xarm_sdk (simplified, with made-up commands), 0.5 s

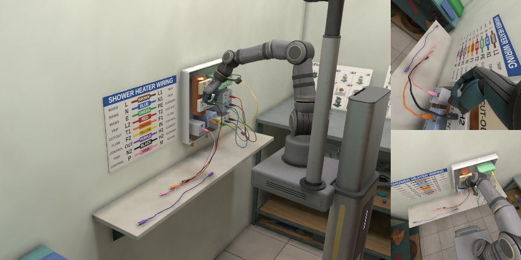R 495 23 301, 18 -21 -96, 37 92 -13, 0, tips 15 33 91, 16 42 92, 6 37 61. Base. Camera -510 1363 835, 59 -72 -37, -77 -63 1
arm.set_servo_cartesian([494.7, 23.4, 300.6, -172.2, 14.1, 159.8])
arm.set_gripper_position(0)
arm.move_thumb(14.7, 33.1, 90.6)
arm.move_index(16.4, 42.0, 91.7)
arm.move_middle(5.6, 36.6, 60.6)
base.move(0.0, 0.0, 0.0)

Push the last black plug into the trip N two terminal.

arm.set_servo_cartesian([483.0, 73.0, 259.7, -171.1, 7.2, 135.7])
arm.set_gripper_position(2)
arm.move_thumb(15.4, 35.4, 89.8)
arm.move_index(16.8, 39.3, 90.3)
arm.move_middle(5.6, 36.6, 57.9)
base.move(0.0, -0.1, 0.0)
